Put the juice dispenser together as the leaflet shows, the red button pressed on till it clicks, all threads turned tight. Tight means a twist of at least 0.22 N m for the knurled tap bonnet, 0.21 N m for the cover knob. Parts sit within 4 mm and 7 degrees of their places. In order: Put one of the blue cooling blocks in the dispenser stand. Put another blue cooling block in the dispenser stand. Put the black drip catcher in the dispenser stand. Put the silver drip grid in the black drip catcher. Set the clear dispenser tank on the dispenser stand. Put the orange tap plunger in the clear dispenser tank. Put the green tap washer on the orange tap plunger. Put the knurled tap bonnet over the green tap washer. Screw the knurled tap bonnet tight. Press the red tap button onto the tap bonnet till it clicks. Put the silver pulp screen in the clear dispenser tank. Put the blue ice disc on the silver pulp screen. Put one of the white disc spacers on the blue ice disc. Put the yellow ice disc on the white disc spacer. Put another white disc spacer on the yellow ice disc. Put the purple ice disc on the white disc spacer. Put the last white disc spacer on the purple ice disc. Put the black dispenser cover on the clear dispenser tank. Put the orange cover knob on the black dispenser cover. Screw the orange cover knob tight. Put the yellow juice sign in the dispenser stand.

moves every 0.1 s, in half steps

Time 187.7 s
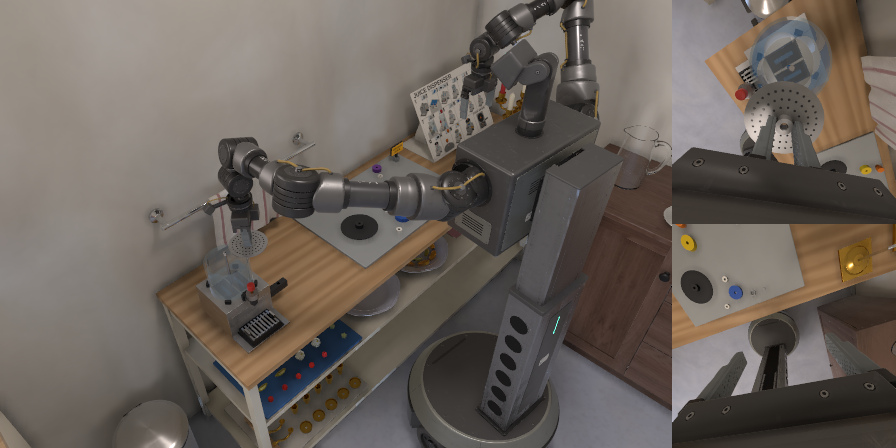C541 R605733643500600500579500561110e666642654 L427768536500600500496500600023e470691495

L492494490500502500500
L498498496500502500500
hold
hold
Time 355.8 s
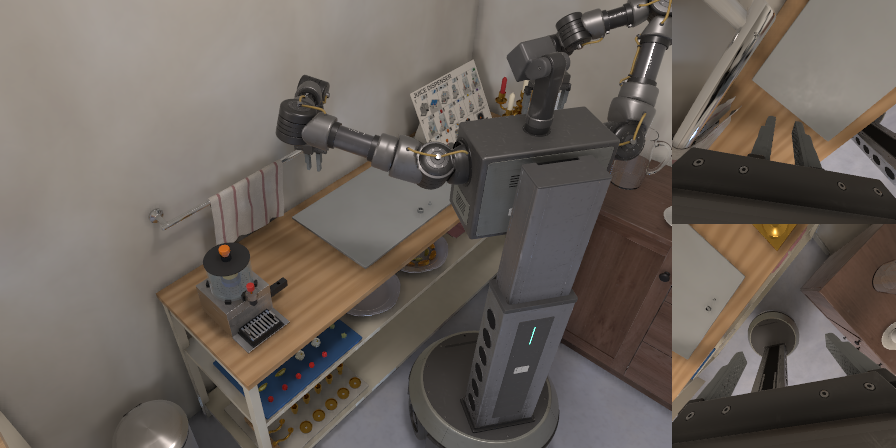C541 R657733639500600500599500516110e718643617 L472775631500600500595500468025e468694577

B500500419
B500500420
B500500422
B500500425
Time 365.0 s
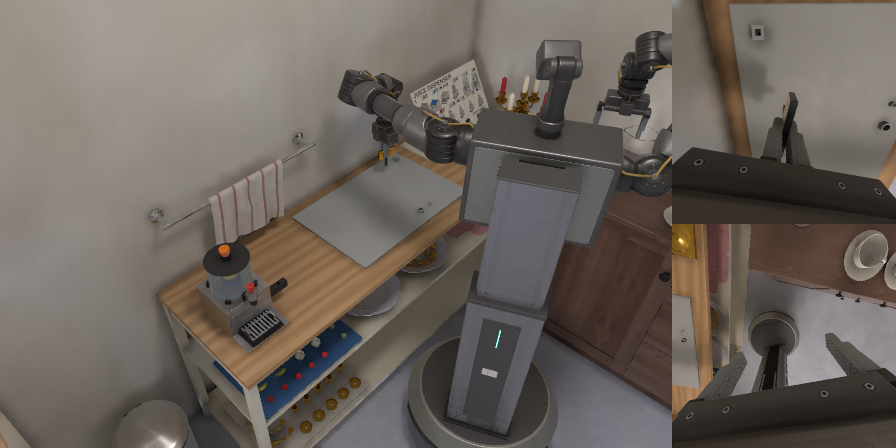C541 R700734604500600500594500466110e742643557 L533810693500600499552500415007e508712650

R493496496 B469498557
R495498497 L498498496 B464498564
B461498570
R501500498 B460497574
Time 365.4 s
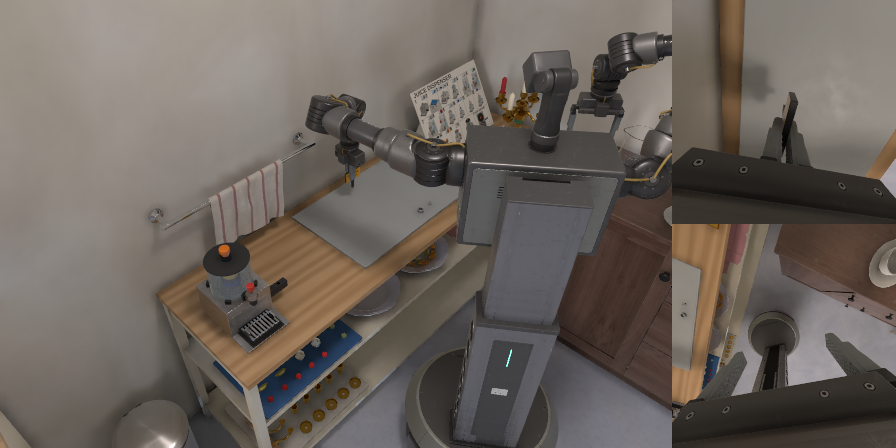C541 R679734603500600500599500484110e731643565 L499810658500600500568500426007e484713612

B458497578
L499500497 B458497577
L499498497 B459497573
B461497572
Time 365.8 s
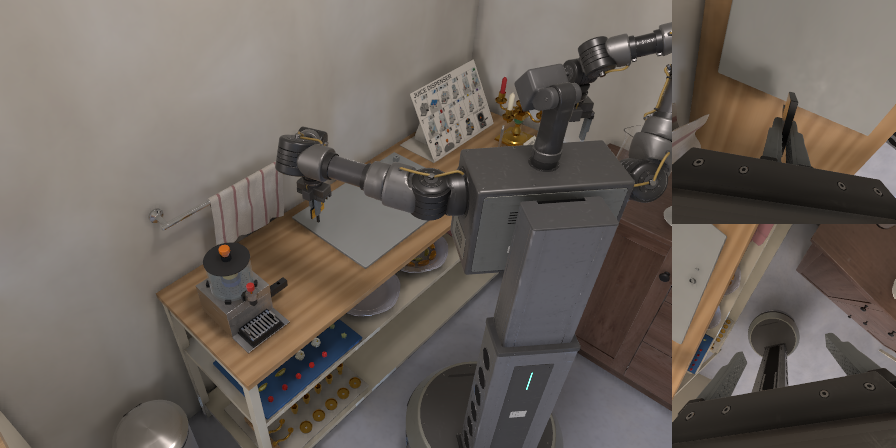C541 R657734597500600500600500508110e716643573 L469810608500600500583500444007e465713561

B465498564
L503498502 B470498554
L504500505 B475499546
B480499536
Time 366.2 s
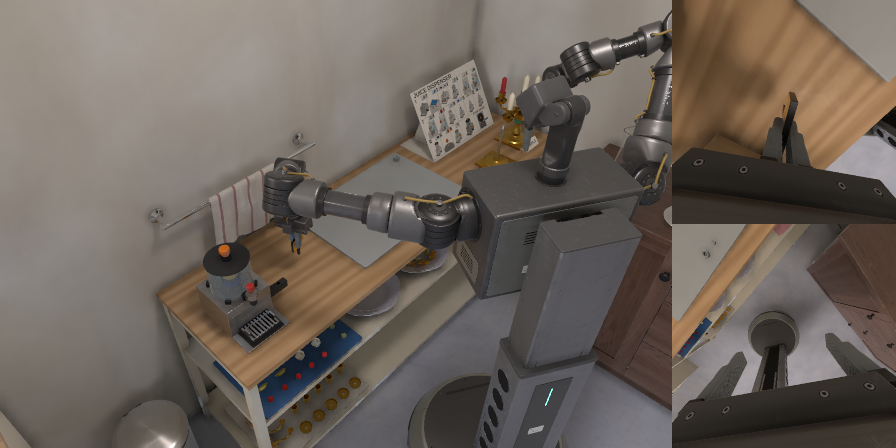C541 R643733590500600500597500523110e704643576 L456810572500600500591500458007e459713521

L502500504 B486499524
R503500502 L502500504 B493499512
L503500507
R504502505 L503500507
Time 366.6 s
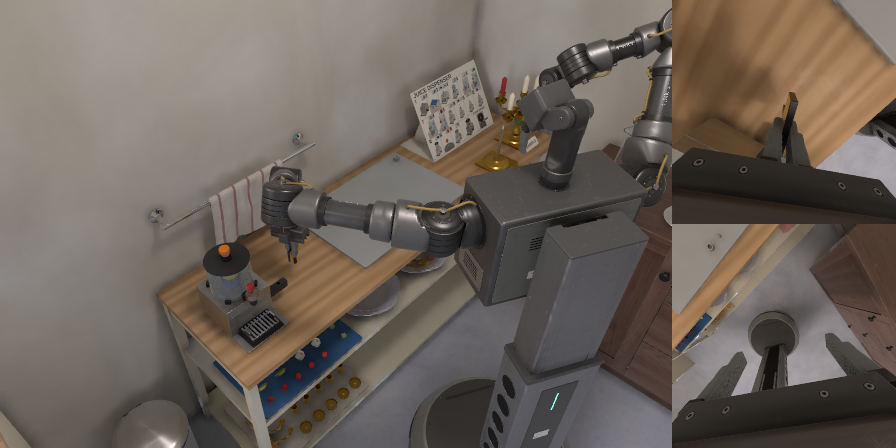C541 R641733588500600500596500526110e701643576 L454810565500600500592500461007e459713511

hold
hold
hold
hold
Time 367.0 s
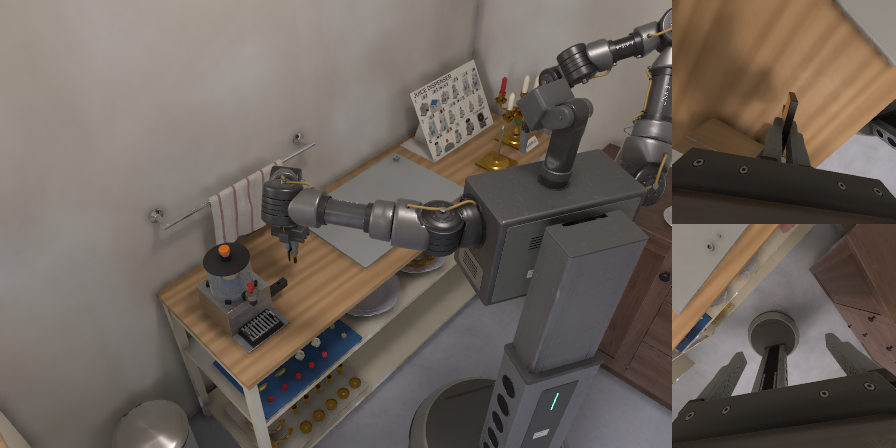C541 R641733588500600500596500526110e702643576 L454810565500600500592500461007e459713511

hold
hold
L488490482500508500500 B500500500
L475480459500516500500
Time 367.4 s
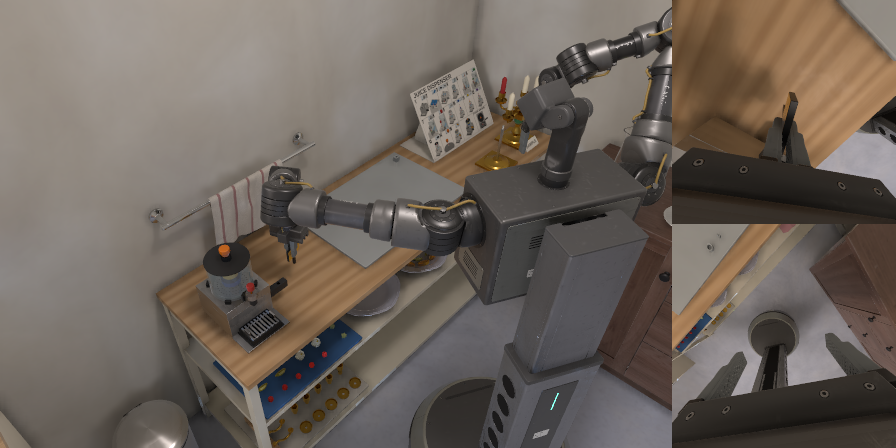C541 R641734589500600500596500527110e701643576 L453809562500600500590500457007e459712509

L459468436500524500500
L450462423500530500500
L450460420500532500500
L453464427500530500500
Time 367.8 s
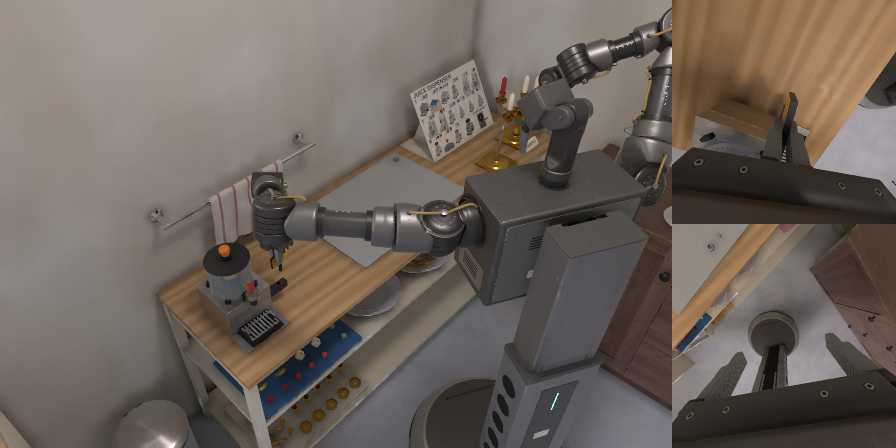C541 R641733588500600500596500527110e701643576 L443801547500600501579500439007e456710493

L459470439498526499500
L467476449497522501500
L477482466499514502500
L486488478500508500500
